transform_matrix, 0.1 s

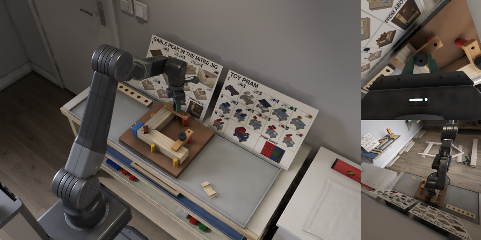R 651 16 134, 0 -1 -100, -58 -81 1, 34. Base. Camera -173 -611 1226, 53 39 -75, 59 -80 0
matrix: 0.811 -0.584 -0.004 0.651 -0.584 -0.811 -0.006 0.016 0.000 0.007 -1.000 0.134; gripper: 0.034
base: 0.000 0.000 0.000

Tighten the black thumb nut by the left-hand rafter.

matrix: 0.474 -0.880 -0.001 0.650 -0.880 -0.474 0.004 0.017 -0.004 -0.001 -1.000 0.135; gripper: 0.026
